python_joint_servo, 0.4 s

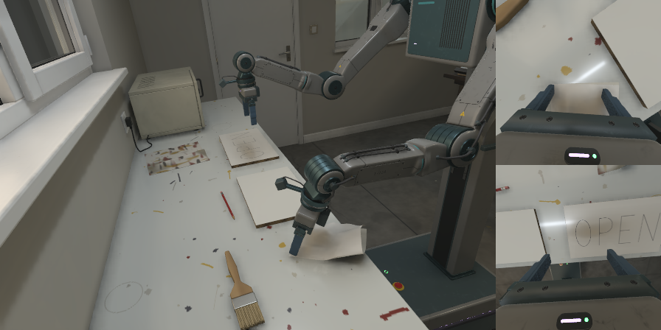R joints 48 0 68 0 -116 0, 724 -241 184, 0 0 -100, 0 -100 0, 110. L joints 36 9 60 19 -83 -44, 733 294 16, 23 -18 -96, -63 -77 0, 92. Torso joints 915. Camera 949 892 565, -15 -88 -45, -97 22 -11
right.servo_j([0.838, 0.000, 1.184, -0.002, -2.019, 0.000])
right.gripper.move(0.110)
left.servo_j([0.628, 0.153, 1.042, 0.328, -1.455, -0.764])
left.gripper.move(0.092)
torso.move(0.915)

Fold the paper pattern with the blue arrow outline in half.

right.servo_j([0.841, -0.001, 1.179, -0.002, -2.017, 0.000])
left.servo_j([0.510, 0.078, 1.260, 0.042, -1.365, -0.737])
left.gripper.move(0.093)
